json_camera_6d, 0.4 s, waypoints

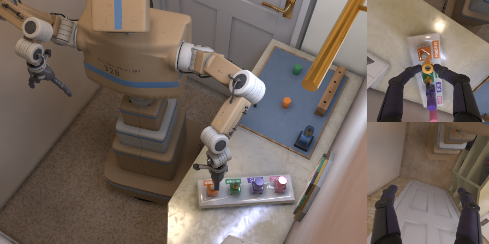R -489 -120 1622, 2 47 88, 97 22 -14, 126, tips 0 -74 146, 0 74 147. L 125 223 1681, 3 47 88, 3 -88 47, 21, tips 0 19 146, 0 -19 146. Base. Camera 2571, -2 -47 -88
{"right": {"position": [-0.489, -0.120, 1.622], "rotation": [0.257, -0.854, 0.452, 0.966, 0.216, -0.141], "gripper": 0.126, "thumb": [0.000, -0.074, 0.146], "index": [0.000, 0.074, 0.147]}, "left": {"position": [0.125, 0.223, 1.681], "rotation": [-0.999, -0.012, 0.037, 0.028, -0.880, 0.474], "gripper": 0.021, "thumb": [0.000, 0.019, 0.146], "index": [0.000, -0.019, 0.146]}, "base": [0.000, 0.000, 0.000]}

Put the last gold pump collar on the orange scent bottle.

{"right": {"position": [-0.487, -0.120, 1.621], "rotation": [0.256, -0.854, 0.452, 0.966, 0.217, -0.139], "gripper": 0.126, "thumb": [0.000, -0.074, 0.146], "index": [0.000, 0.074, 0.147]}, "left": {"position": [0.126, 0.223, 1.682], "rotation": [-0.999, -0.016, 0.029, 0.028, -0.880, 0.473], "gripper": 0.007, "thumb": [0.000, 0.012, 0.143], "index": [0.000, -0.007, 0.143]}, "base": [0.001, -0.003, -0.020]}
